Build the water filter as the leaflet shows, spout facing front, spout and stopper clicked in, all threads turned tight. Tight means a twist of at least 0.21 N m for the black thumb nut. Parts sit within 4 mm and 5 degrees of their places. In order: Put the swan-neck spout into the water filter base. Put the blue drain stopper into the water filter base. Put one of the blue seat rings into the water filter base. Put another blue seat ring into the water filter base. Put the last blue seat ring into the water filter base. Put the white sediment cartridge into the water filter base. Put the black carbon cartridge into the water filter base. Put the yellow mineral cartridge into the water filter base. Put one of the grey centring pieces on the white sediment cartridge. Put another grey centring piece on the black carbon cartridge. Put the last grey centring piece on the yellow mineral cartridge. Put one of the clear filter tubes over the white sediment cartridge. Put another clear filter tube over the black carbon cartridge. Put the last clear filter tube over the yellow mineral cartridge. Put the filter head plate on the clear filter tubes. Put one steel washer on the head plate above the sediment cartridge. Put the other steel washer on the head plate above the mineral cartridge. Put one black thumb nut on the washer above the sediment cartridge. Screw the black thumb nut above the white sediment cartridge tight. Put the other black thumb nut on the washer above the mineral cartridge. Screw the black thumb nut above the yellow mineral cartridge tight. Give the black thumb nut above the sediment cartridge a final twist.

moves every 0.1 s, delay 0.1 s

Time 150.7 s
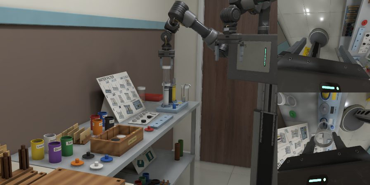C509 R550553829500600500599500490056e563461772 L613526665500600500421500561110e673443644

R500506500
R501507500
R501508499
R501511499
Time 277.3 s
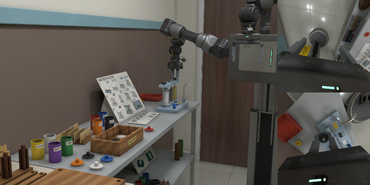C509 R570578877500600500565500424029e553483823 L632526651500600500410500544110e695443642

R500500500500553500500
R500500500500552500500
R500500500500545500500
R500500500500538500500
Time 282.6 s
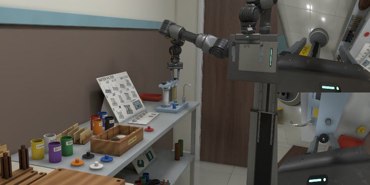C509 R570578877500600500400500491036e552485823 L631526652500600500410500544110e695443642

hold
hold
R501500500500500500492
hold
R500500500500500500492
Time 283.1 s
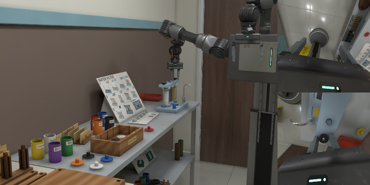C509 R570578877500600500401500490036e552485823 L632526652500600500410500544110e695443642

hold
R500500500500500500492
hold
R500500500500500500492
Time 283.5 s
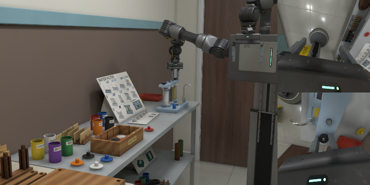C509 R570578877500600500401500489029e552485823 L632526652500600500410500544110e695443642

hold
R500500500500508500500
R500500500500522500500
R500500500500532500500
R500500500500536500500
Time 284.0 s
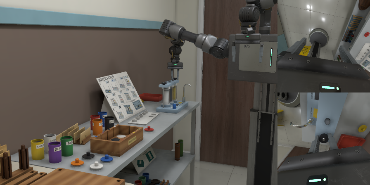C509 R570578877500600500400500503029e552485823 L632526652500600500410500544110e695443642

R500500500500531500500
R500500500500521500500
R500500500500515500500
R500500500500512500492
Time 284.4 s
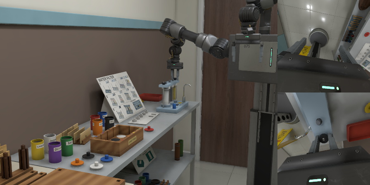C509 R570578877500600500411500545028e553483824 L632526651500600500410500544110e695443642

R500500500500512500500
R500500500500513500500
R501500500500513500500
R500500500500498500500
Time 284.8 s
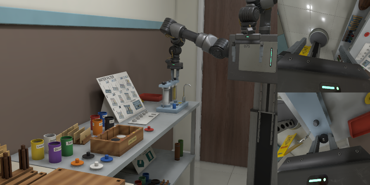C509 R570578877500600500419500559028e553482824 L632526652500600500410500544110e695443642

hold
hold
hold
hold
R500500500500499500510
